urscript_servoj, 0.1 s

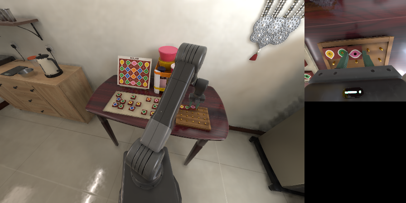R joints 39 57 71 0 52 -20, 478 -420 57, 0 0 -100, -33 -94 0, 43. Torso joints 470. Base. Camera -88 -12 733, 70 -8 -71, -11 -99 0
servoj([0.6782, 1.0035, 1.2351, 0.0041, 0.9040, -0.3464])
rq_move(155)
set_torso([0.470])
set_base([0.000, 0.000, 0.0000])

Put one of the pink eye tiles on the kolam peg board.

servoj([0.6779, 1.0123, 1.2365, 0.0042, 0.8934, -0.3468])
rq_move(173)
set_base([0.000, 0.000, -0.0001])
